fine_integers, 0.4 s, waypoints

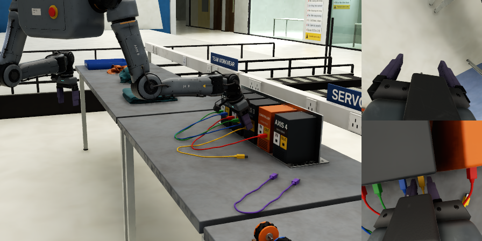R 479 -547 86, 35 -26 -90, -59 -81 0, 28. L 251 301 122, 0 0 -100, 0 -100 0, 94. Base. Camera -1152 -1352 587, 79 56 -26, 57 -82 0
47939,-54683,8584,27919,-9082,6286,2793,25139,30082,12239,-31415,4,0,9400,0,0,0

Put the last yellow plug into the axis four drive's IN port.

47604,-54488,9326,27887,-9147,6287,2788,25160,30072,12238,-31417,9,3,9400,-6,2,0
